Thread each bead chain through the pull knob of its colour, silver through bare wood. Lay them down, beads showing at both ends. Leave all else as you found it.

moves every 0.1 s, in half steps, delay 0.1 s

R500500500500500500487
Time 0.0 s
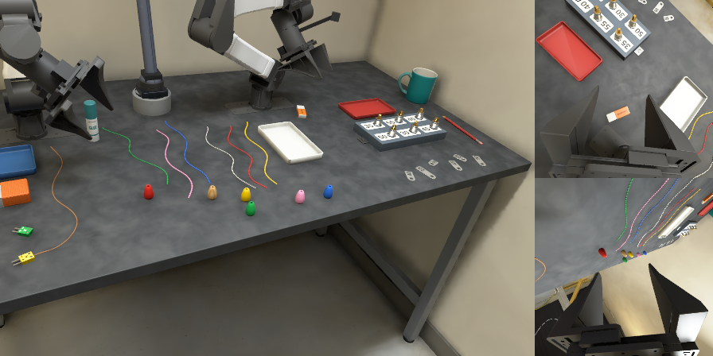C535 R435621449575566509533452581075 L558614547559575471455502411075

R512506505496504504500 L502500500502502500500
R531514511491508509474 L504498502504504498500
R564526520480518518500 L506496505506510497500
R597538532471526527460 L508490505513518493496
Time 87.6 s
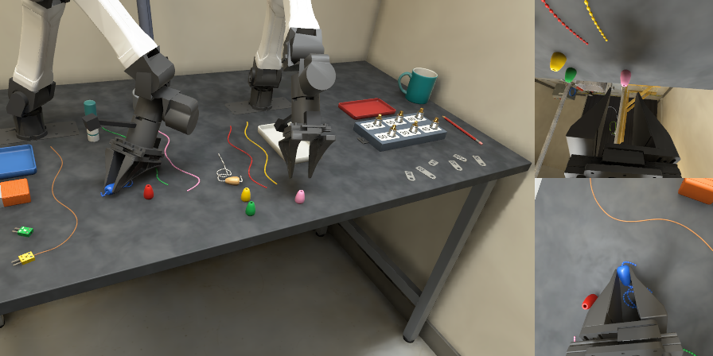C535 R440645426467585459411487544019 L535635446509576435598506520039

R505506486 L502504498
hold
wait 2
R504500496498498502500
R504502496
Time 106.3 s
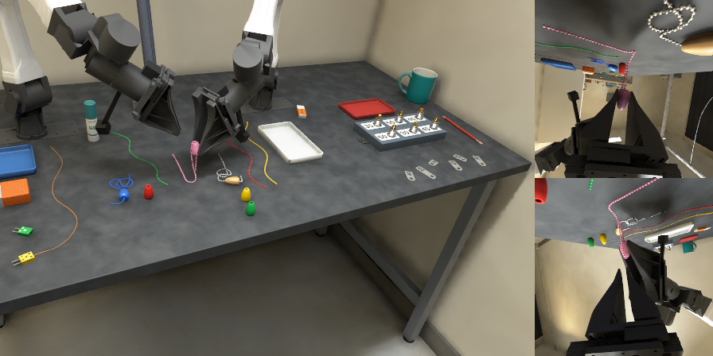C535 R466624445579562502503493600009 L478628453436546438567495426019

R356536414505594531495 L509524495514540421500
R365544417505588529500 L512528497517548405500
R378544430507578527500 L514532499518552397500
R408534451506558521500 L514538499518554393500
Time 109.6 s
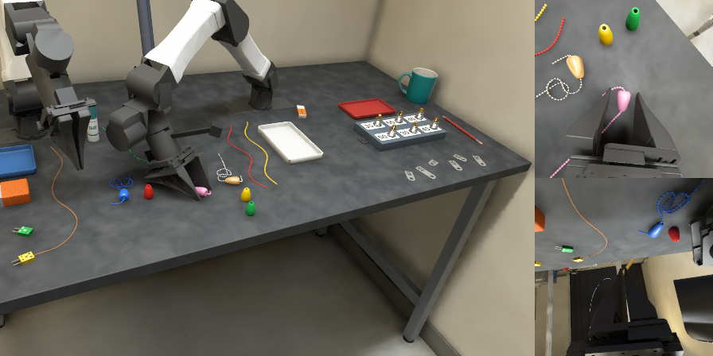C535 R431633423540579453576500565004 L485648439541588476458495410040

L498484500
L496472502
L496464504
L498458504495486512500
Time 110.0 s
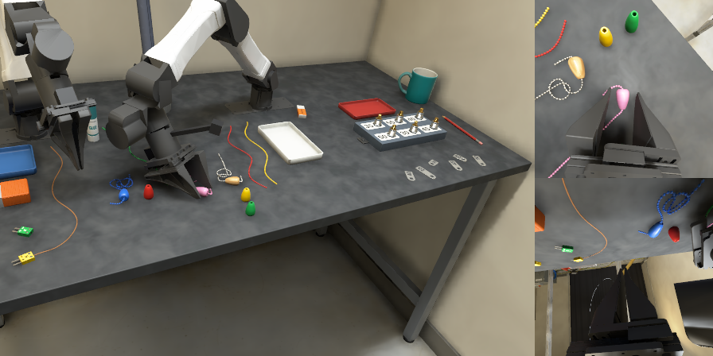C535 R431633423540579453576500565004 L485645439541588476457496410040

L506456503485460529500
L514458503475436548500
L530466505468418559500
R513502507500496500505 L538476506465408567500
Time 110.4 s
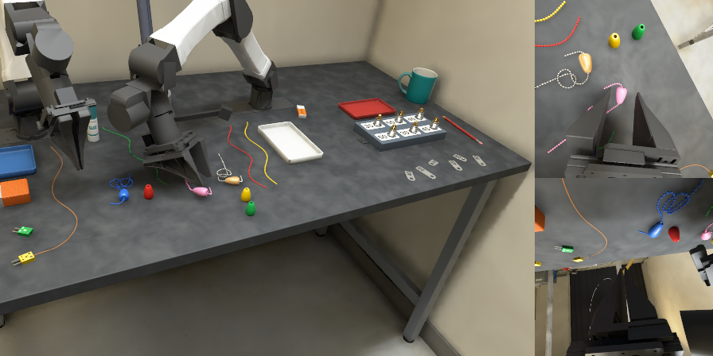C535 R431633423540579453576500565004 L487637440529593476487480403040

R540502518500488500500 L540484506465406569500
R581502532500474500511 L542490504465408569500
R624502546498462500500 L546492502465408569500
R649500557498456500506 L546496504465410567500
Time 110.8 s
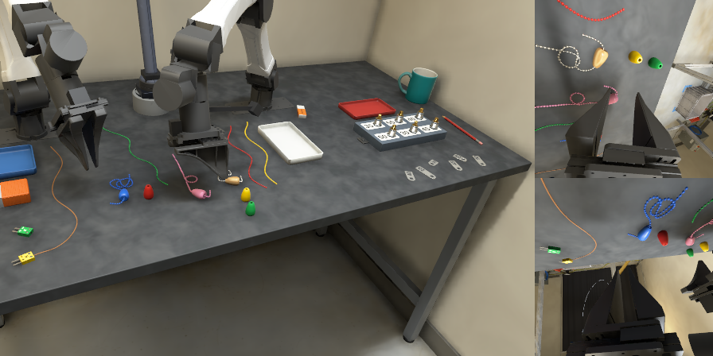C535 R440634427545579459567500574015 L495635441504594465554468422040

R653498561498456498500 L542500506466416563500
R631496553500462498500 L535504509470424557500
R597498536500474498500 L529506509473434550500
R563498518498484498500 L523506506478446542500
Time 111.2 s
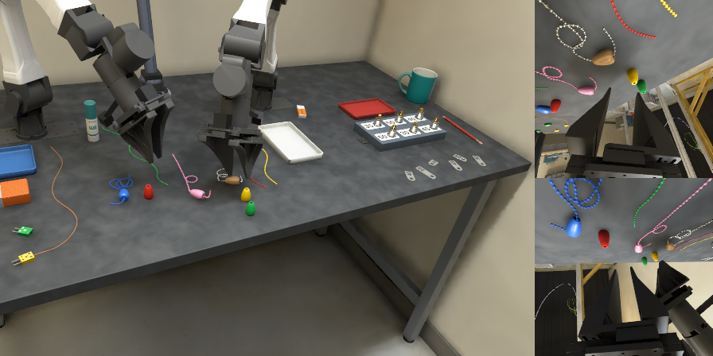C535 R467634438555579474543500590021 L504635442493582444596490473040

R533498507498492496500 L518506504483458532500
R516498502 L512504501488472523500
L508502501493484513500
L502500500495492508500
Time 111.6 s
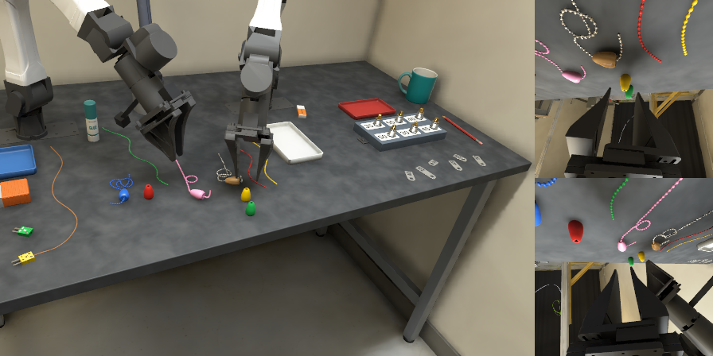C535 R471634439557579475540500591021 L507637443493576436600504494040

hold
hold
hold
L499510492496498502500
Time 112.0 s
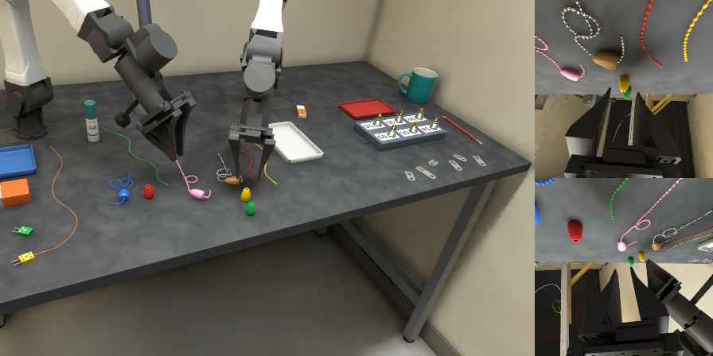C535 R471634439557579475541500591021 L507637443493576435600505495040

L498524484496498502496
L498538478494500501500
L500544478494500501500
L500536484
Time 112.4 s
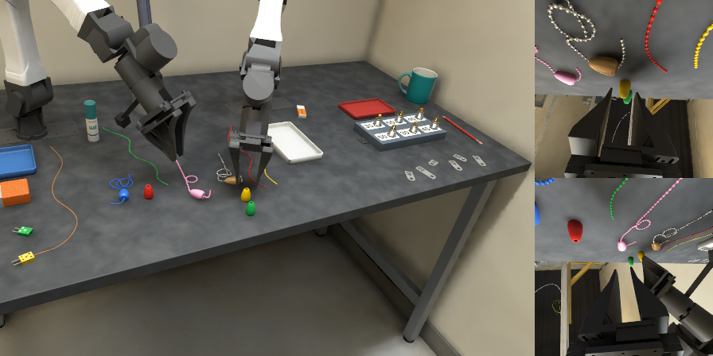C535 R471634439557579475541500591021 L507643440493574433600506495036

L501524488
L501512492
hold
L500502498498500502482
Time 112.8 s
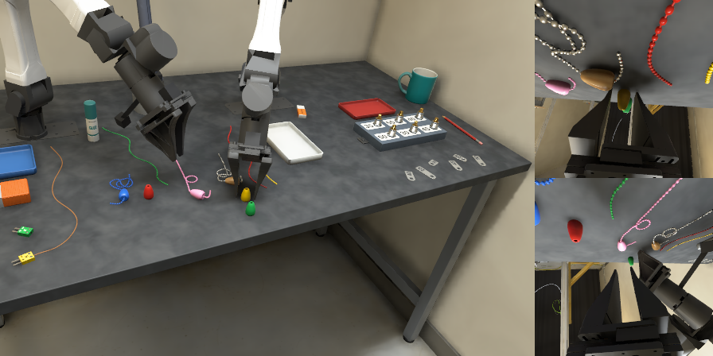C535 R471634439557579475541500591021 L507645438493573432600506496036

hold
hold
L496504500502500500497
hold
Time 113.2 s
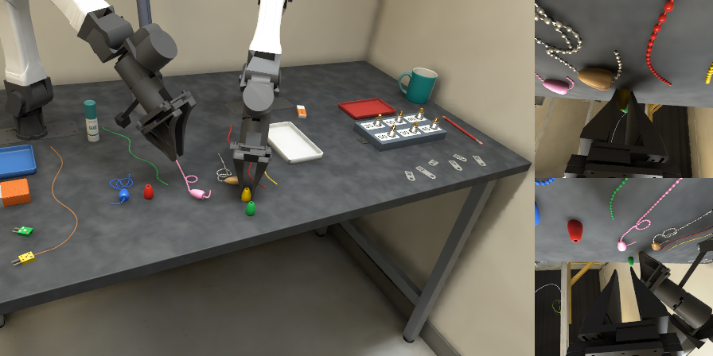C535 R471634439557579475541500591021 L507645438493573432600506496019

L500502502
L500502504502500502496
L500504504502500502508
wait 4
L498492504
L501480506504504498500
L517472516523520486500
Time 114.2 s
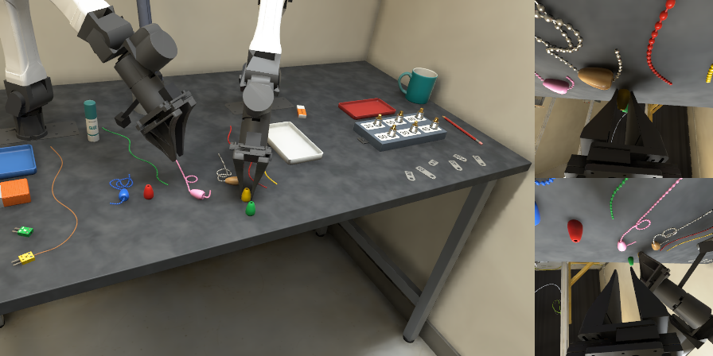C535 R471634439557579475541500591021 L507644438493573432600506495019

L533472529547538470500
L548480545567552456500
L558494560577560449500
L568502567581562448500
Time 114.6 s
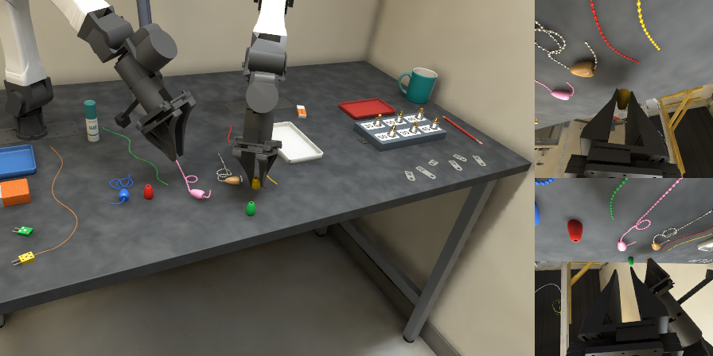C535 R471634439557579475540500591021 L515640445499594465593488465019

L572506569581564448500
L572504569583564448500
L572504567581562450500
L569508559566552458500
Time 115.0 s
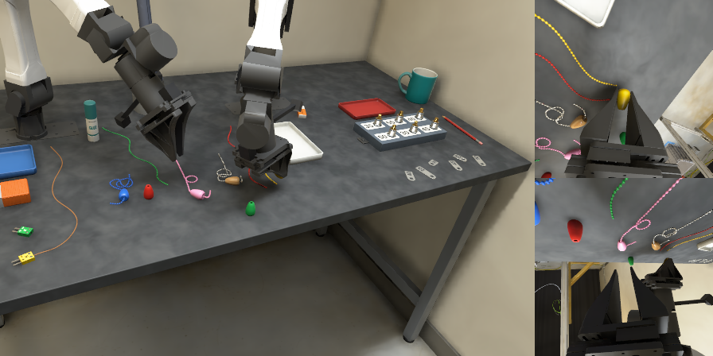C535 R471634439557579475541500591021 L528642458527596511566490425019

L563518550547538470500
L541530536526522484500
L522540524
L509534511
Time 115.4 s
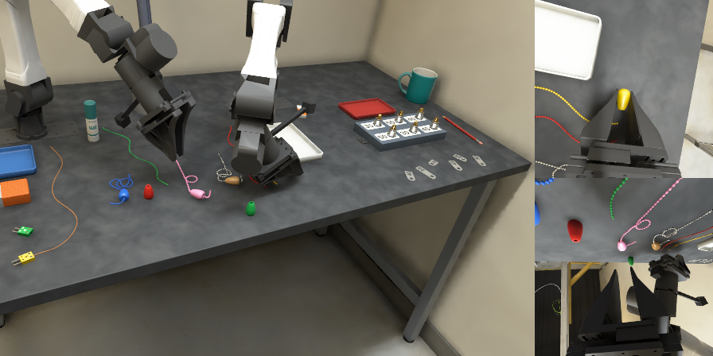C535 R471634439557579475541500591021 L536646465542587525551500414019

L506522505500502498539
L504512500
hold
hold
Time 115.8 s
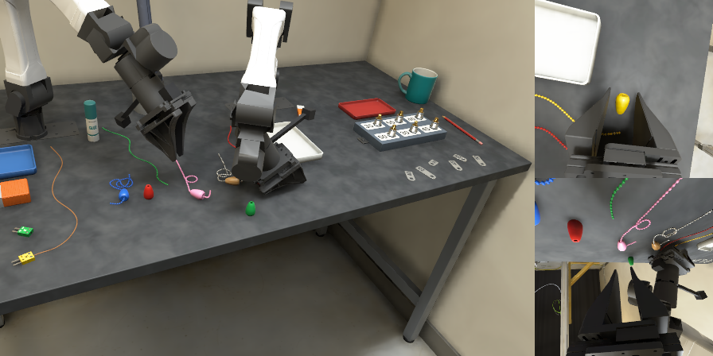C535 R471634439557579475540500591021 L537649465543587524551499414058

hold
hold
L500502500500500502500
L496498498495500508500
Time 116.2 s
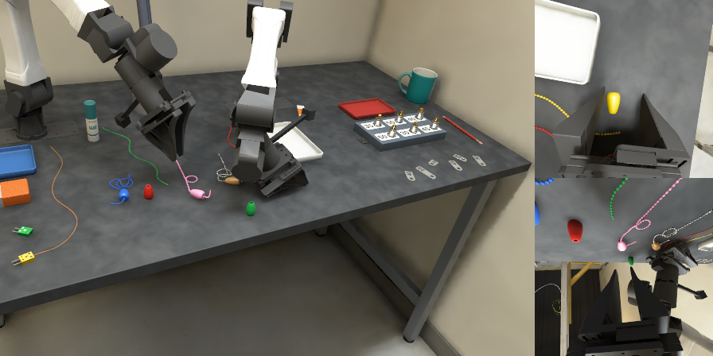C535 R471634439557579475541500591021 L537649466543587524551499414058

L492494495493500511500
L492494495493500511500
hold
hold
